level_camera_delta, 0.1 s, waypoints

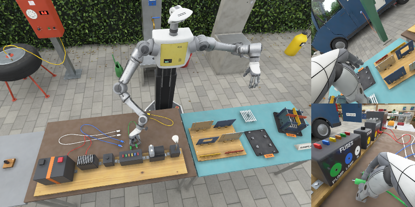R -153 1285 557, 17 84 -51, -95 0 -31, 1, tips 18 39 122, 19 62 123, 7 49 67, -11 47 60. L 700 871 896, 0 100 0, -14 0 99, 104, tips 9 10 133, 25 -112 135, 6 -113 135, -11 -113 131. Base. Camera 2114, 0 79 61, 100 -1 0

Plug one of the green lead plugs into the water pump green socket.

R534467503500500500501t501513495i502486493m500500499r500500499 L500500500500500500500 B500500500
